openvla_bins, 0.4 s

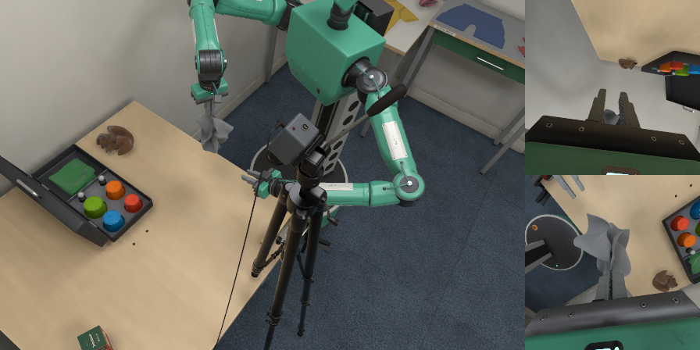R -179 -215 1366, -11 57 81, -86 36 -36, 2. L -56 1 1492, -77 -30 56, -61 61 -51, 22. Base. Camera 1418, 11 -58 -81

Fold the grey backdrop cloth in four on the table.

128 128 128 128 128 128 0 130 97 79 137 119 135 51 128 128 128
